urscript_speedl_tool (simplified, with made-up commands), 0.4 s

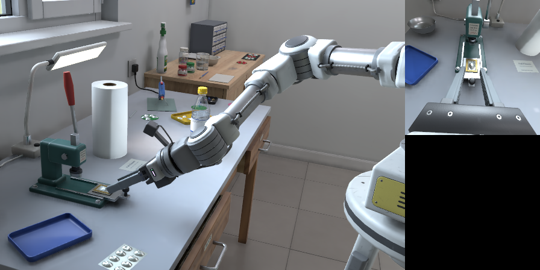R -155 450 854, -77 56 30, 36 0 93, 35. Camera 494, 3 35 94, 100 -7 0

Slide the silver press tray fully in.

speedl(in_tool([-0.031, 0.002, -0.025, 0.01, 0.02, 0.01]), a=5)
rq_move(143)
